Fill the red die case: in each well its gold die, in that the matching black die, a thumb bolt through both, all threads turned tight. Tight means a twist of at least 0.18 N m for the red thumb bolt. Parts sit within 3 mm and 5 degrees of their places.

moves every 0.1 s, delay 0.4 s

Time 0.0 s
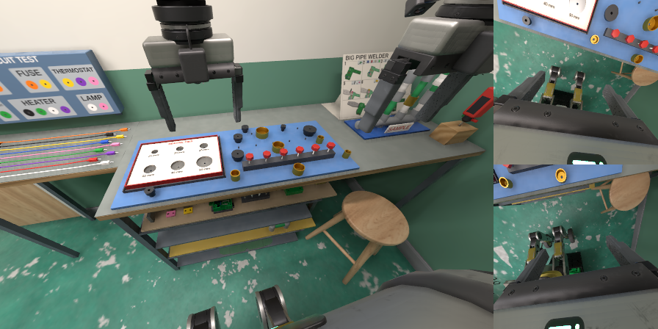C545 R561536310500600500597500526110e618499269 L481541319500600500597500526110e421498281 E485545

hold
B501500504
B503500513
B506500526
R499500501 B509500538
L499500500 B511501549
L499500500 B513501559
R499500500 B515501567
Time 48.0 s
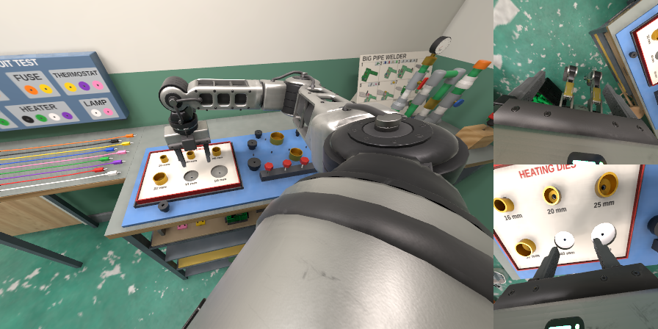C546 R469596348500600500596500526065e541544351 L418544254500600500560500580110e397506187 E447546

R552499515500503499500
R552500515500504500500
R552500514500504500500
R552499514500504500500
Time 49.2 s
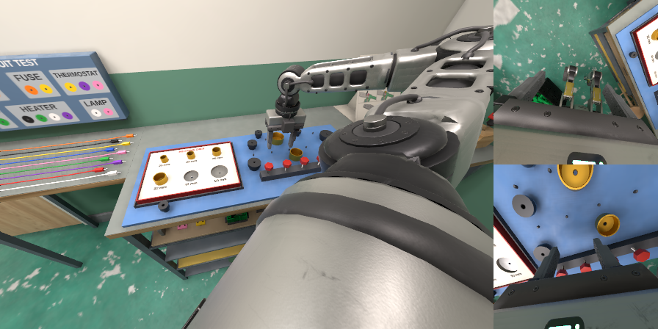C546 R537595366500600500600500509065e592521323 L418544254500600500560500580110e397506187 E447546

R510500503
R504500502500501500500
R501500501
R500500500
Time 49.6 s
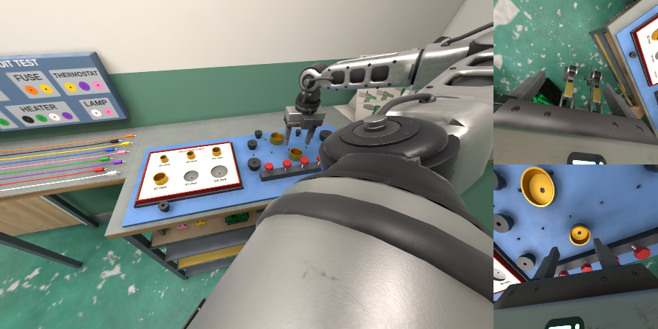C546 R545594367500600500600500503065e591517315 L413543253500600500561500579110e391505186 E447546

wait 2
R500508500
R499516499
R499521499
R500522500
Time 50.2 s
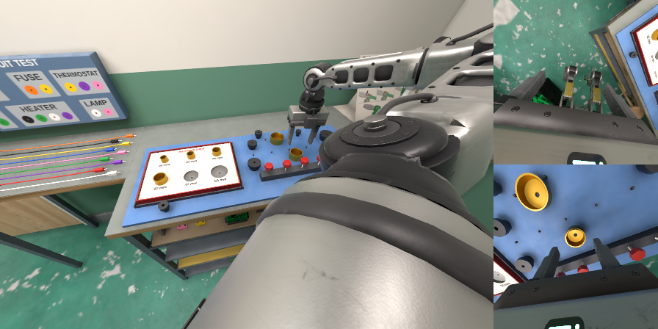C546 R551595369500600500600500502065e596518317 L418544254500600500560500580110e397506187 E447546

R500520500
R500516500
R500510500
R500506500
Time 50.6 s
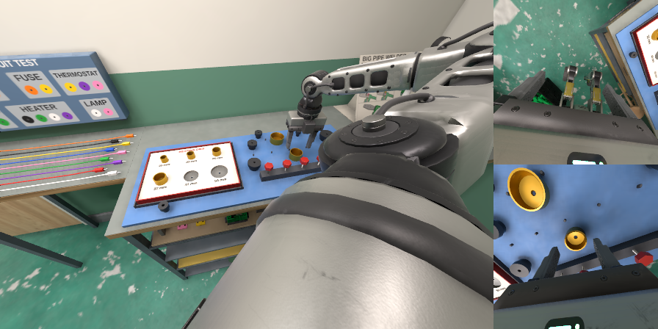C546 R550601369500600500600500502065e595519319 L418544254500600500560500580110e397506187 E447546

R500503500
hold
hold
R500500500500500500460
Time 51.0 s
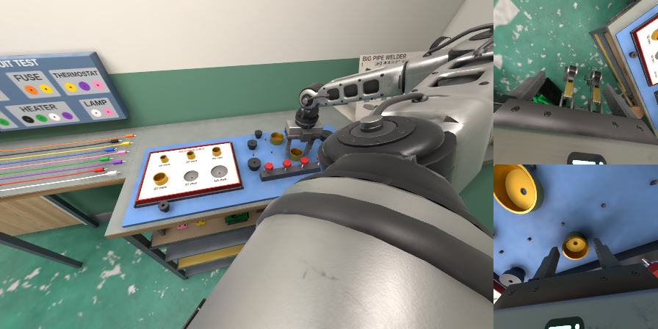C546 R550608369500600500600500502065e593520321 L418544254500600500560500580110e397506187 E447546

R500500500500500500460
R500500500500500500460
R500500500500500500490
R500498500500500500490
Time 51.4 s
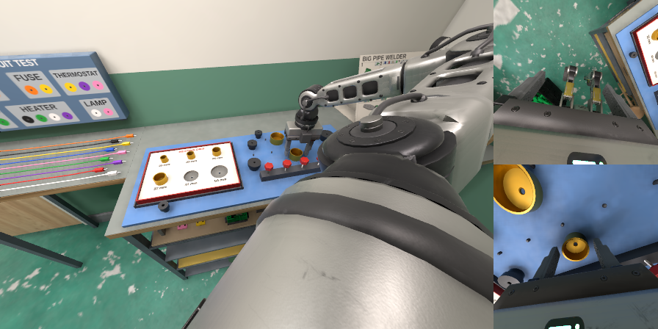C546 R551609369500600500600500502063e593520322 L418544254500600500560500580110e397506187 E447546

R500490500500499500490e503502496
R497482499
R485479496500497500500
R472480492500496500500
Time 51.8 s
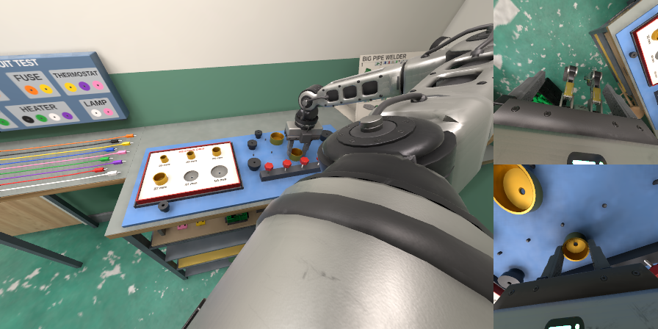C546 R551608369500600500600500502046e593520321 L418544254500600500560500580110e397506187 E447546

R461486489500495500500
R455493487500495500500
R453498487500495500500
R453499486499495500500
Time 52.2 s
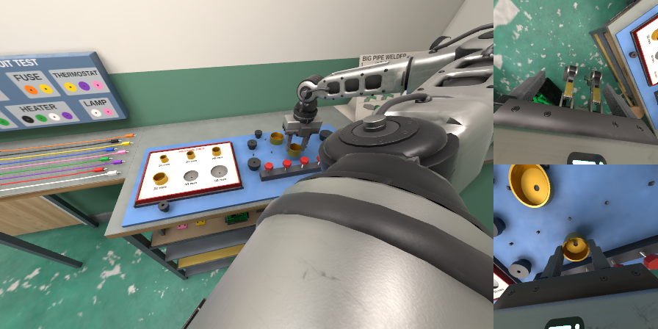C546 R546601368500600500600500506046e594520320 L418544254500600500560500580110e397506187 E447546

R453500486500496500500
R453500486500496500500
R453500486500495500500
R453500487500495501500
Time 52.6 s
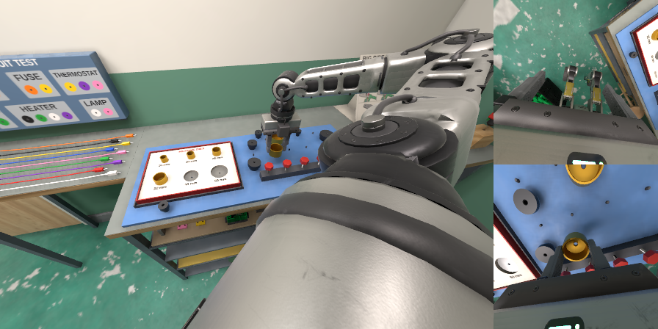C546 R524598362500600500599500514046e586525330 L418544254500600500560500580110e397506187 E447546

R453500487500495501500
R453500487500495500500e459517520
R453499486500495500500
R453499486500495500500
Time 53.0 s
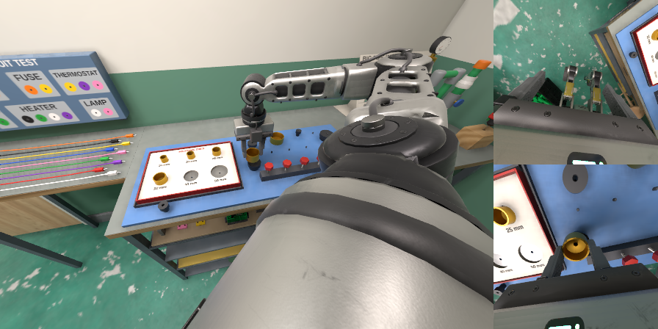C546 R506598357500600500598500520046e577532339 L418544254500600500560500580110e397506187 E447546

R453500486500495500500
R453500487500496501500
R457501488500496501500
R463503489500495500500
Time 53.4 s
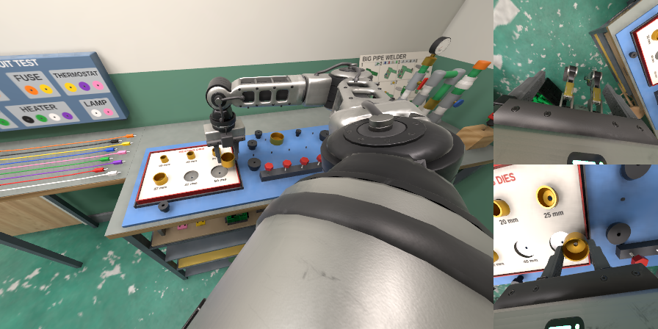C546 R480597349500600500596500527046e555539346 L413543253500600500561500579110e391505186 E447546

R470504491500495500500
R478505493500495501500
R486506496500496501500
R493506498500497500500
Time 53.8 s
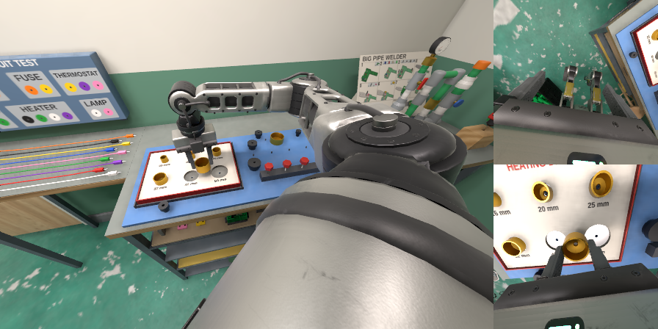C546 R459598344500600500594500534046e531545350 L413543253500600500561500579110e391505186 E447546

hold
R500501500
hold
hold
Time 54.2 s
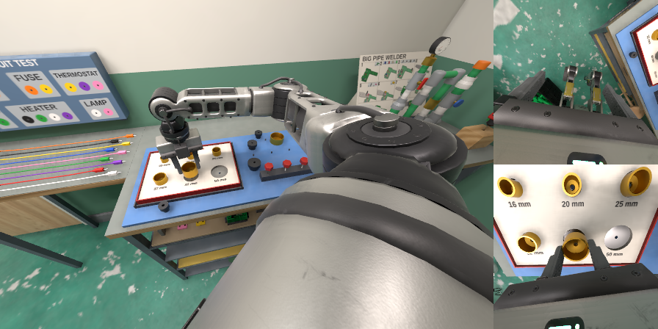C546 R452600342500600500592500540046e524547349 L413543253500600500561500579110e391505186 E447546

hold
R500502500
R500505500
R500507500
R500507500
R500506500
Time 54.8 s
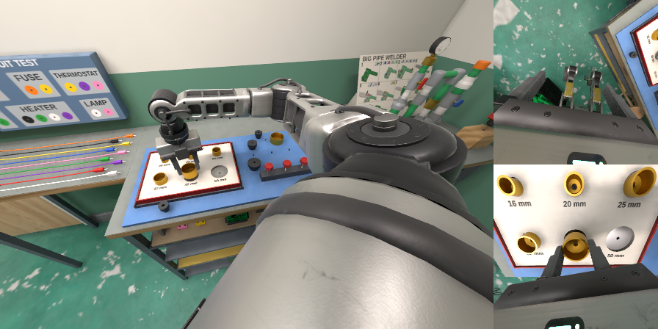C546 R452600342500600500592500540046e524547349 L413543253500600500561500579110e391505186 E447546

R500506500
R500506500
R500505500
hold
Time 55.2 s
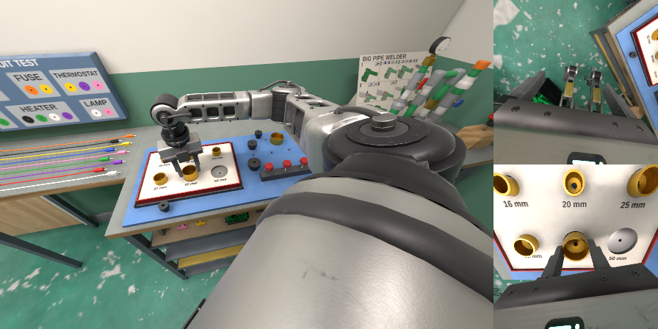C546 R452604342500600500592500540046e524548349 L413543253500600500561500579110e391505186 E447546

hold
hold
R500501500500500500529
hold
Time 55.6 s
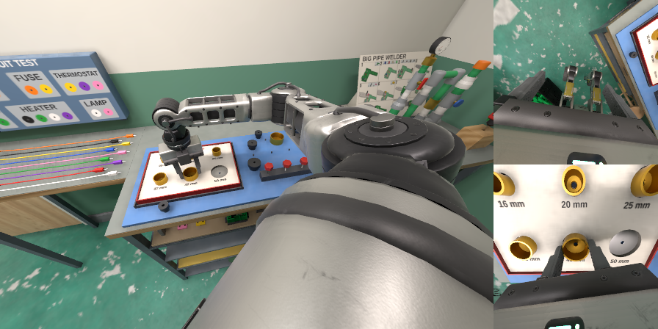C546 R452605342500600500592500540046e524549348 L413543253500600500561500579110e391505186 E447546

hold
hold
R500494501
R502485502500501500500
R510482507500503500500
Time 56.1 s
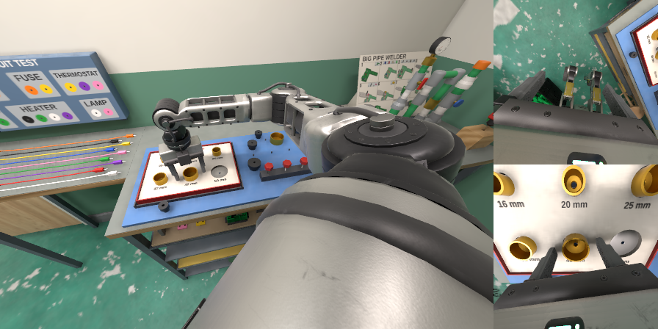C546 R452606342500600500592500540075e524549348 L413543253500600500561500579110e391505186 E447546

R524486515500505500500
R535490523500506500500
R540493527500506500500
R543496528500506500500
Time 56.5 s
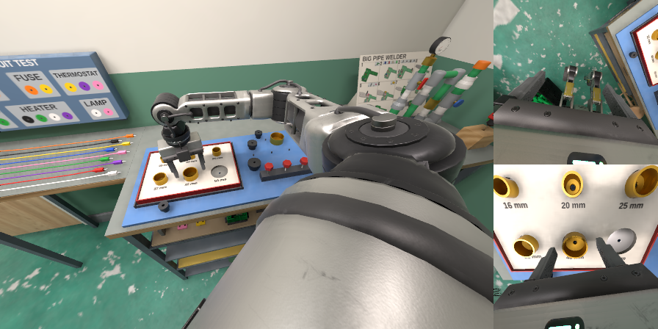C546 R454601343500600500592500538075e526547349 L413543253500600500561500579110e391505186 E447546

R544497529500506499500
R543497529500507499500
R543498529500507500500
R543498528500506500500
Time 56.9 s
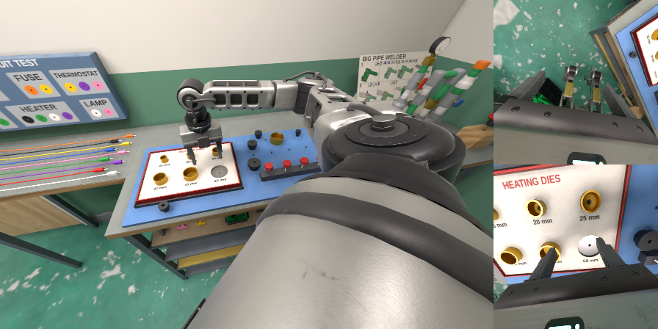C546 R468598352500600500595500531075e538544349 L413543253500600500561500579110e391505186 E447546

R543497528500506500500
R543497529500506500500
R543497529500506500500
R543498529500507499500
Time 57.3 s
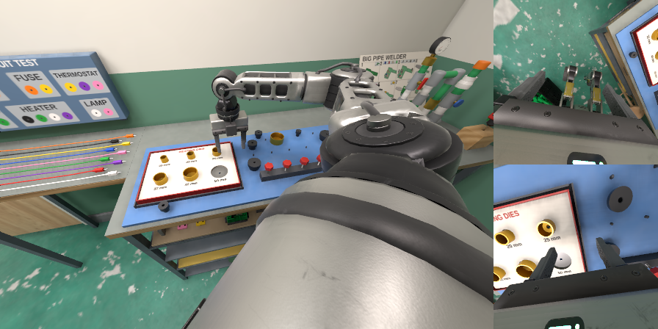C546 R490596366500600500598500520075e559537344 L413543253500600500561500579110e391505186 E447546

R544498529500507499500
R541497527500506500500
R537497525500506500500
R532498521500506500500
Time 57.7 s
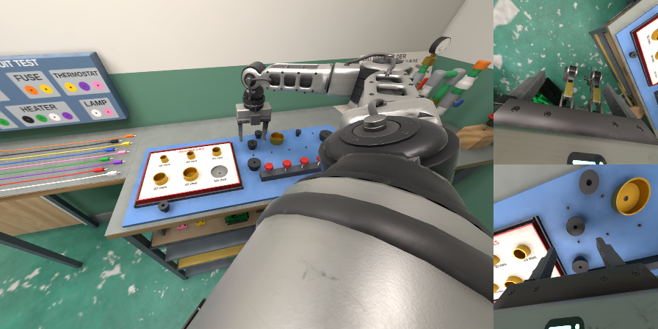C546 R509595379500600500599500510075e569532339 L413543253500600500561500579110e391505186 E447546

R525499516501506500500
R518499512501506499500
R511499508500505499500
R506500504500503500500
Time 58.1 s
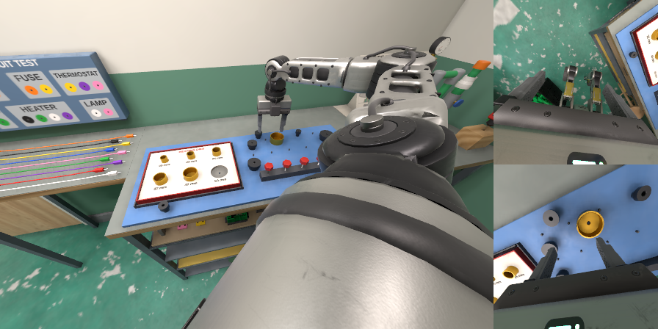C546 R524594388500600500600500502075e573530337 L413543253500600500561500579110e391505186 E447546

hold
R501500500
hold
hold
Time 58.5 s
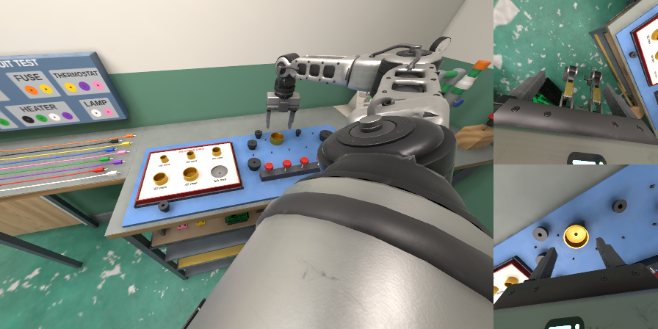C546 R532594393500600500600500494075e574529336 L413543253500600500561500579110e391505186 E447546

hold
R499508500
R499516500
R500522499
R500522500
R499520500
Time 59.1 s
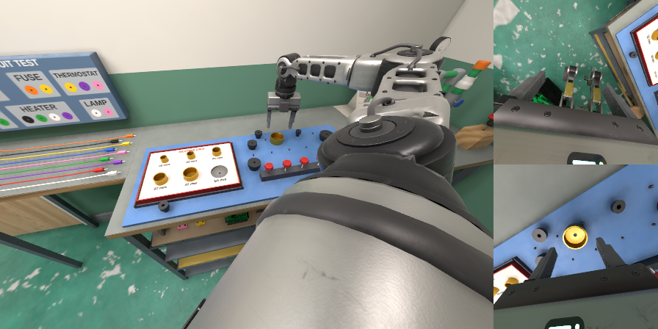C546 R532594393500600500600500494075e574529335 L413543253500600500561500579110e391505186 E447546

R499516500
R500511500
R501506500
R500502500
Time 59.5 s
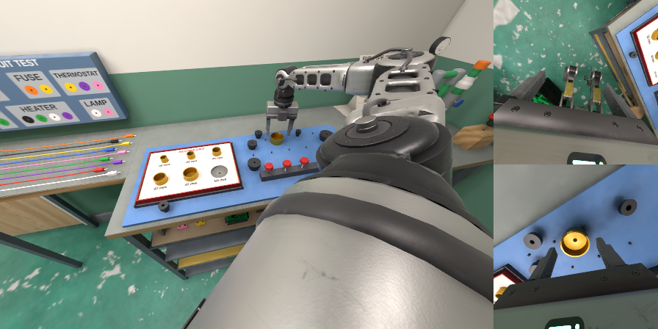C546 R532603393500600500600500494075e573530336 L413543253500600500561500579110e391505186 E447546

hold
hold
R500500500500500500460
R500500500500500500460
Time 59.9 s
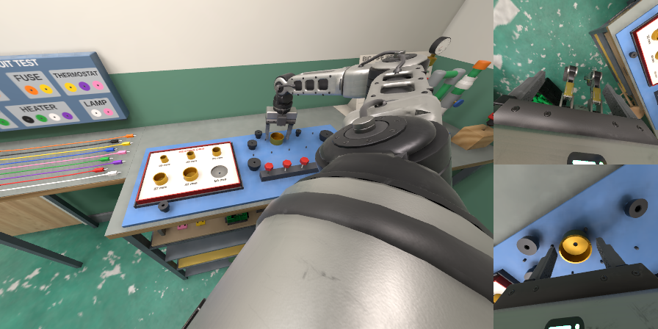C546 R532607393500600500600500494075e572531337 L413543253500600500561500579110e391505186 E447546

R500500500500500500460
R500500500500500500490
R500495500500500500490
R499485499500499500490
R491478493500497500500
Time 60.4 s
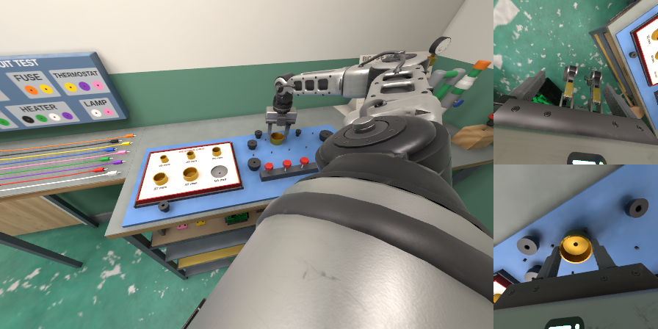C546 R532607393500600500600500494056e572531337 L413543253500600500561500579110e391505186 E447546

R480478483500494500500
R470483474500493500500
R463490468500494500500
R459496465499494500500
R458499465499493500500
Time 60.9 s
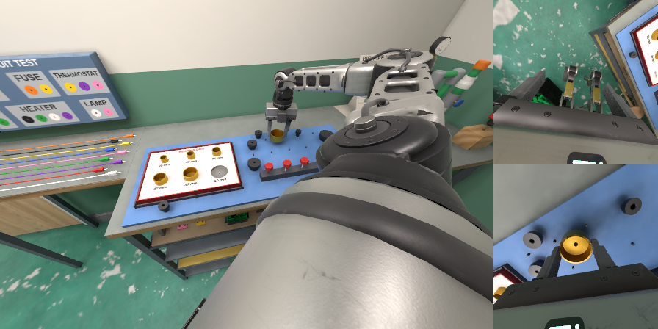C546 R529601391500600500600500497056e574529336 L413543253500600500561500579110e391505186 E447546

R458500465500493500500
R458500465500494500500
R459500465500494500500e478511513
R459499465500493500500e474509513
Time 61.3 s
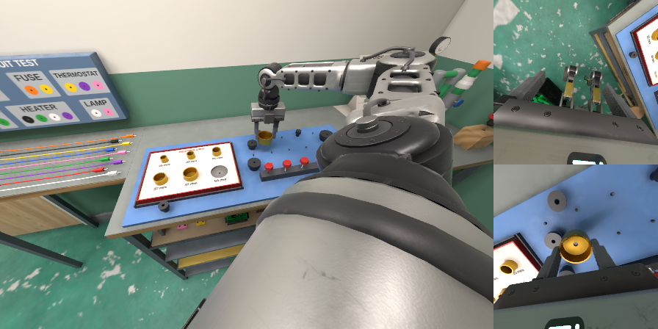C546 R512597377500600500600500507056e571531338 L413543253500600500561500579110e391505186 E447546

R460499467500493501500
R464502469499494500500
R470504474499494500500
R477505480500493500500
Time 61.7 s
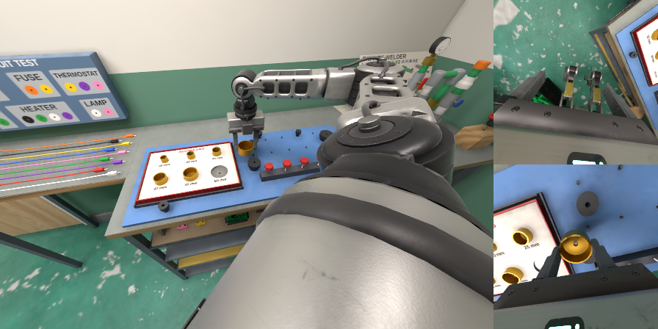C546 R496597364501600500599499516056e564535342 L413543253500600500561500579110e391505186 E447546

R484506487500494501500
R491506492499495501500
R496505496
R499503499500499500500
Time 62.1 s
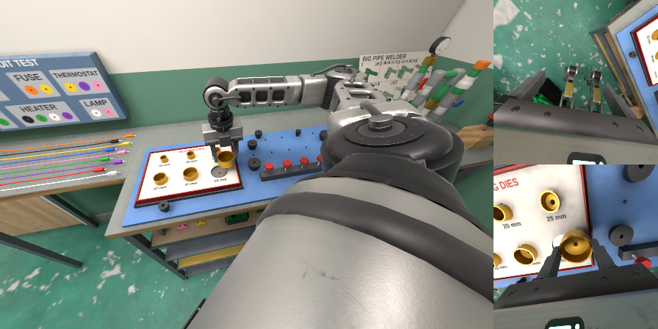C546 R479598349500600500596500527056e550541347 L413543253500600500561500579110e391505186 E447546

hold
R500499501
hold
hold
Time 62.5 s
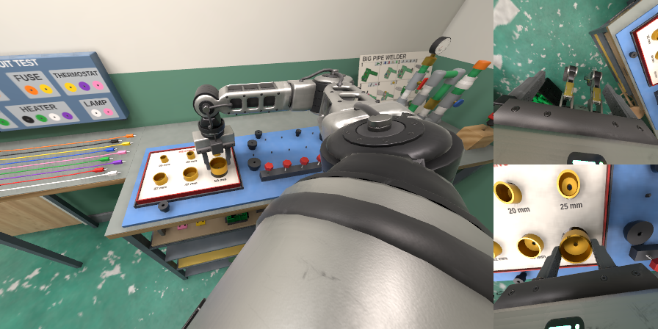C546 R475600346500600500595500533056e547542348 L413543253500600500561500579110e391505186 E447546

hold
R500502500
R499505500
R500507500
R500507500
R500506500
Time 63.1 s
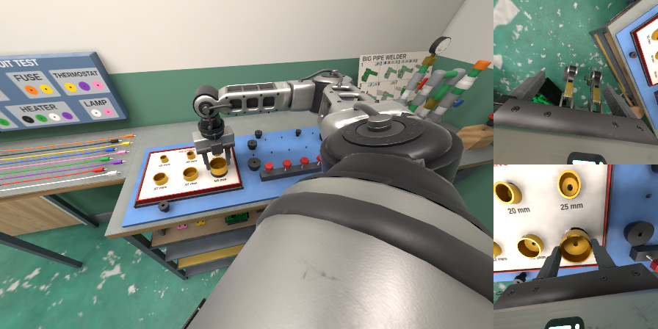C546 R475600347500600500594500533056e547542348 L413543253500600500561500579110e391505186 E447546

R500506500
R500506500
R500505500
hold
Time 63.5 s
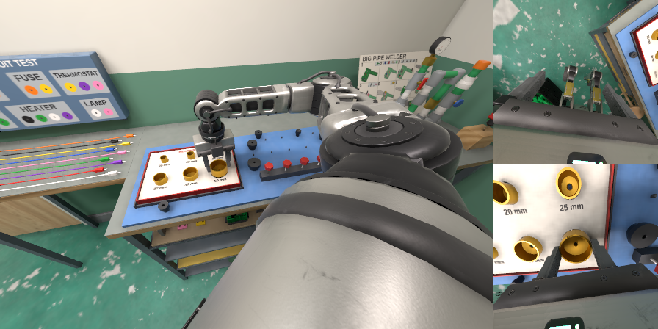C546 R475604347500600500594500533056e547543348 L413543253500600500561500579110e391505186 E447546

hold
R500501500500500500515
hold
hold
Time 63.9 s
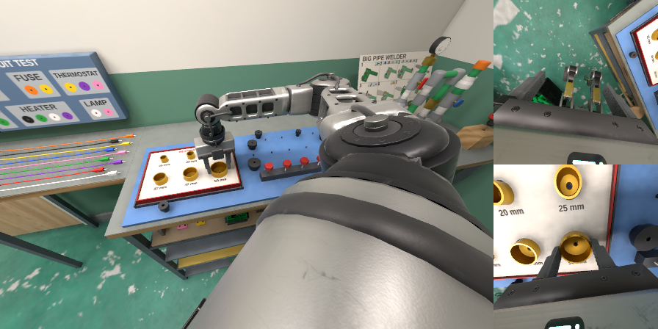C546 R475605347500600500594500533056e547544348 L413543253500600500561500579110e391505186 E447546

hold
R500498500
R501490501500501500500
R504483503500503500500
R515483510500506500500
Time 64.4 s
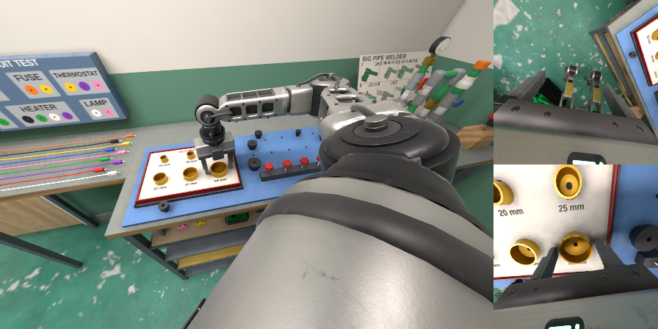C546 R475606347500600500594500533071e547544348 L413543253500600500561500579110e391505186 E447546

R527486519500509500500
R535490525500510500500
R539493527500510500500
R540495528500510499500
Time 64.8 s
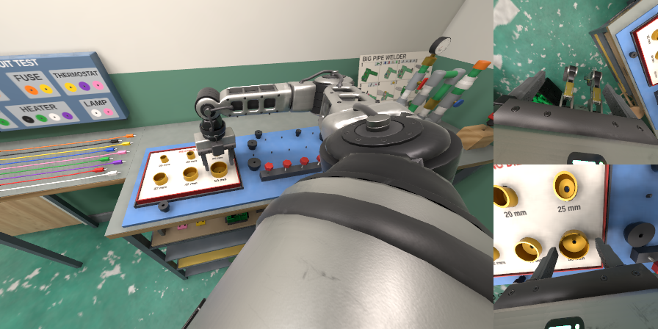C546 R476601348500600500595500530071e548543348 L413543253500600500561500579110e391505186 E447546

R540496529500510499500
R540496528500510500500
R540496528500510500500
R540496529500510500500
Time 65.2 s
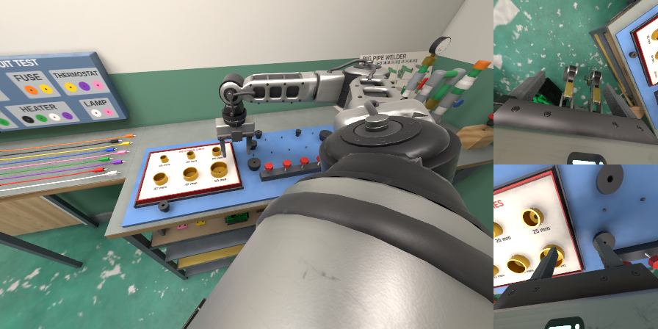C546 R495596360500600500599500513071e564535342 L413543253500600500561500579110e391505186 E447546

R540496528500510500500
R540496528500510500500
R540496528500510499500
R540496528501510499500e508499494
